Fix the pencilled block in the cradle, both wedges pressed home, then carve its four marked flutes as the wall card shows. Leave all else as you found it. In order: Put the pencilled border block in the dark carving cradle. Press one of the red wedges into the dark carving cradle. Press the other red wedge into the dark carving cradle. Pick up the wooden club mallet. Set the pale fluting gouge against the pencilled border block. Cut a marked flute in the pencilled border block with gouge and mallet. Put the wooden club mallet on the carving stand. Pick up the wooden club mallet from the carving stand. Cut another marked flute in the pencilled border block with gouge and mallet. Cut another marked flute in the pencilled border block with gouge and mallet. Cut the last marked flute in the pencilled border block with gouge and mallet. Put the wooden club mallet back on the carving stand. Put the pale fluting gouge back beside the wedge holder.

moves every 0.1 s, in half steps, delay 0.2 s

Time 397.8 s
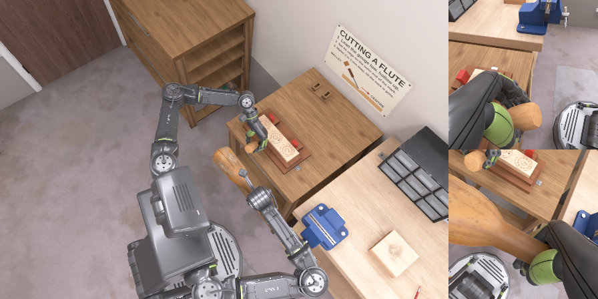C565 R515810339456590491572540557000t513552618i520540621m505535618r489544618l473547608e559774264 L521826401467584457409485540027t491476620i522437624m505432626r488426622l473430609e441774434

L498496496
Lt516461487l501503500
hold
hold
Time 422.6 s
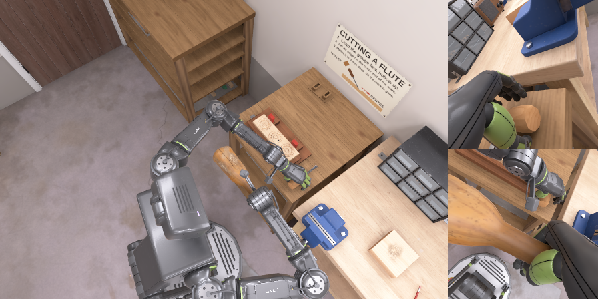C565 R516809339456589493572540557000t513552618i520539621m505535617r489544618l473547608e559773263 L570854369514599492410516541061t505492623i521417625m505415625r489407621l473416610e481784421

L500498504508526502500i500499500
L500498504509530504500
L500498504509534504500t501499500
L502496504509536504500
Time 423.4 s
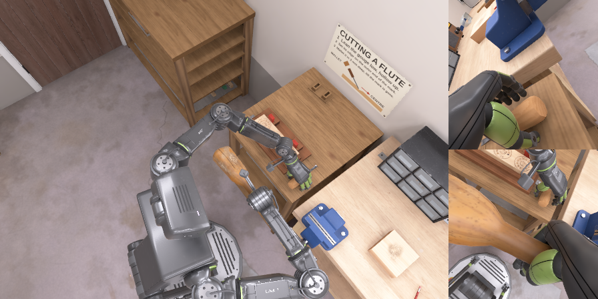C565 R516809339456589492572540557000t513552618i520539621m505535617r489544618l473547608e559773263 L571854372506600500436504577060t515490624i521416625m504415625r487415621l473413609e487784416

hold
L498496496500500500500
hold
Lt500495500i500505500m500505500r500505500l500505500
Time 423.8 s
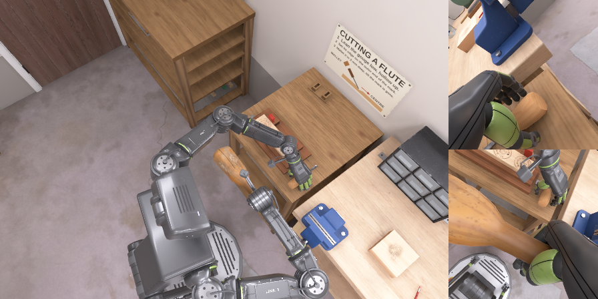C565 R516809339456589493572540557000t513552618i520539621m505535617r489544618l473547608e559773263 L571854372505600502445501584060t515490624i521416625m504415625r487415621l473413609e489785415

L499498498t501490499i500506500m500503499
L502498499t500496500m500504500r500504500
Lt500496500i500505500m500505500r500505500l500505500
L499498498t499497500i500505500r500505500l500505500
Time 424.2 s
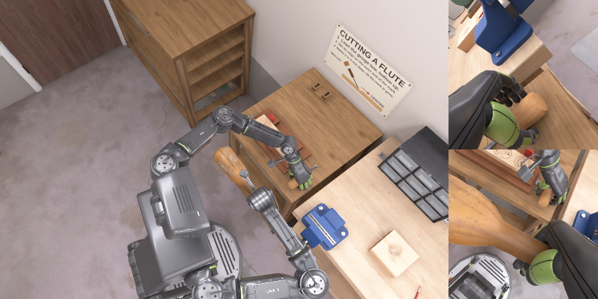C565 R516809339456589493572540557000t513552618i520539621m505535617r489544618l473547608e559773263 L571854372505600502445501584049t515484624i521421625m504419625r487420622l473418609e489785414

Li500505500m500505500r500505500l500505500
Lt500497500i500504500m500505500r500505500l500505500
Lt500497500i500504500m500505500r500505500l500505500
Lt500497500i500504500m500505500r500505500l500505500
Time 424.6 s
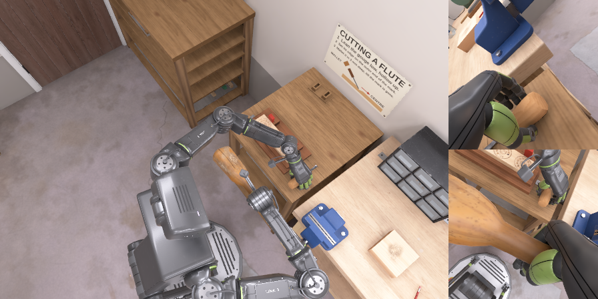C565 R516809339456589493572540557000t513552618i520539621m505535617r489544618l473547608e559773263 L571854372505600502445501584040t515481624i521426625m504425625r488425622l472424609e489785414

Lt500501500i500499500m500505500r500505500l500505500
Lm500505500r500505500l500505500
Lt501493499i500504499m500501499l500503500
Lt502475494i499513497m500504498
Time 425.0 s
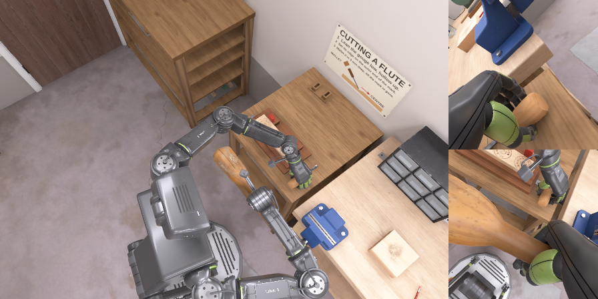C565 R516809339456589493572540557000t513552618i520539621m505535617r489544618l473547608e559773263 L571854372505600502445501584037t515481624i521427625m504431625r488432622l472430609e489785414

Lt504461487i499520495m500509497
Lt504459483i499523493m500512496r500506498
Lt504460483i499525492m500514495l500501500
Ll500502500
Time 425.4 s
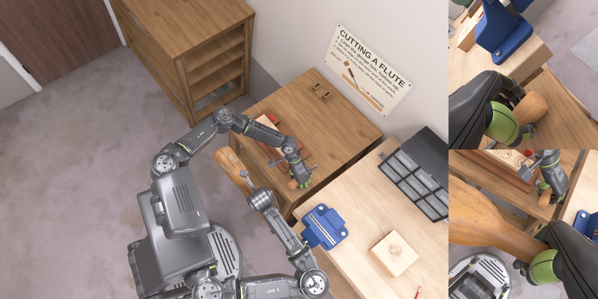C565 R516809339456589493572540557000t513552618i520539621m505535617r489544618l473547608e559773263 L571854372505600502445501584032t515476624i521428625m504430625r487434622l472432609e489785414

Li500526492
hold
hold
hold
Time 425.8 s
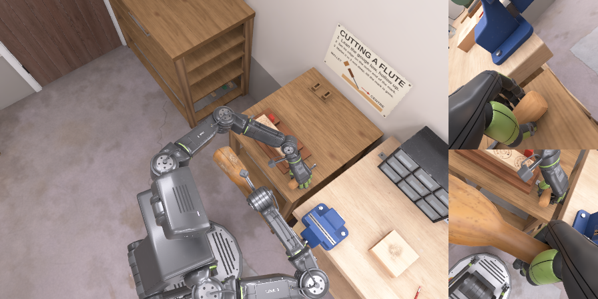C565 R516809339456589493572540557000t513552618i520539621m505535617r489544618l473547608e559773263 L571854372505600502445501584032t516476624i521428625m503431625r487435621l472434609e489785414

hold
R501494497504498503500 L498490496
R504492498 L495480496t502460483m501514495
R506492499506498503500 L495464496e503474505
R508492498506496503500 L493450495e498470508
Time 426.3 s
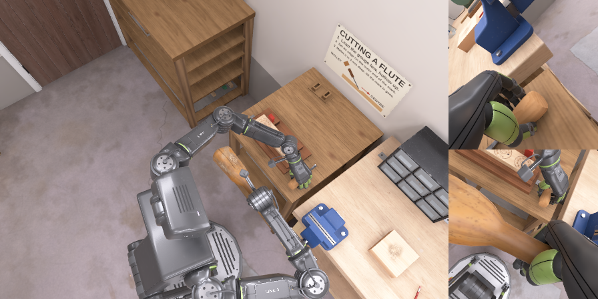C565 R516809339456589492571541557000t513552618i520539621m505535617r489544618l473547608e559773263 L571854372505600502445501584032t516476624i521428625m503431625r487435621l472434609e489785414

R507492496505496504500 L490436494e492470511
R505492497 L486430496e493464513
L475434504497500504500
L460440515495500507500
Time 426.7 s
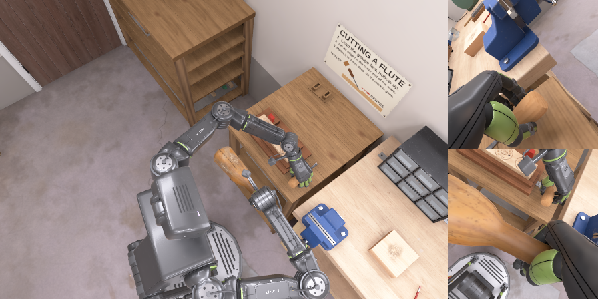C565 R518809339455589491570541559000t513552618i520539621m505535617r489544618l473547608e559773262 L570844372505600502445501584032t516476624i521428625m504431625r487435621l472434609e488779417

L450448525492502511500
L440458532491502512500t501460483r501505499
L433466541490502515500
L429470545489502517500
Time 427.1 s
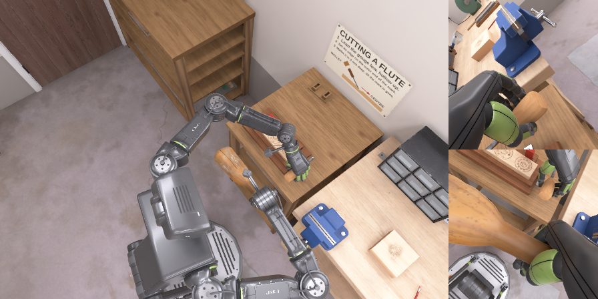C565 R518809338455589491569541559000t513552618i520539621m505535617r489544618l473547608e559774262 L563832375500600499446501584032t516476624i521428625m504431625r487435621l472434609e482773422

L428474548487502518500e453492523
L429478550486504517500e456496519
L434480551486504517500e458500516
L436482550489502517500r501507498e464500513
